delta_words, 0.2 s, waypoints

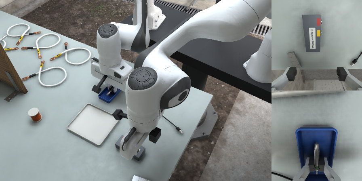R -128 760 687, -5 100 -7, -83 0 56, 8. L 0 682 392, -1 100 0, 55 1 83, 80. Camera 1582, -3 75 66, 100 4 0

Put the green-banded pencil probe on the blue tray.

R down 3 away 1 tipaway 0 close 8 L right 21 up 26 tipaway 0 open 1
